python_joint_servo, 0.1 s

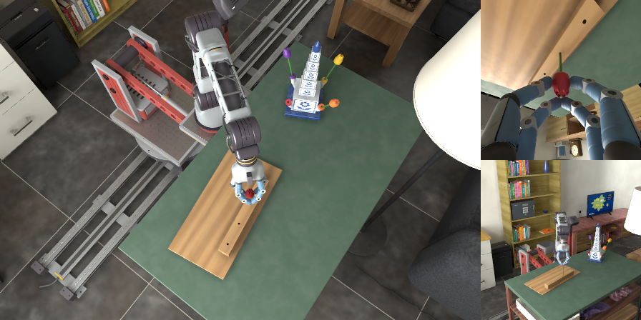R joints 35 3 91 -4 63 -79, 740 -324 990, 29 -28 -92, 71 70 1, 22, tips 19 -18 146, 18 20 146, -18 5 146, -18 -5 146. Torso joints 108. Base. Camera 973 -659 2158, -26 32 -91, 81 59 -2
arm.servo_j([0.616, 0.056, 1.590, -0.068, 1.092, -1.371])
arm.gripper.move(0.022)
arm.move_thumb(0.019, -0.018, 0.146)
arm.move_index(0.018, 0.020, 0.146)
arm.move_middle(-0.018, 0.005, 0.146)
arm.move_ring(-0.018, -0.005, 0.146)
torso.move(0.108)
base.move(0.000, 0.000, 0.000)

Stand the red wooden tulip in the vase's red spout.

arm.servo_j([0.615, 0.059, 1.525, -0.066, 1.154, -1.375])
arm.gripper.move(0.008)
arm.move_thumb(0.019, -0.006, 0.142)
arm.move_index(0.018, 0.002, 0.139)
arm.move_middle(-0.018, -0.013, 0.136)
arm.move_ring(-0.018, 0.014, 0.136)
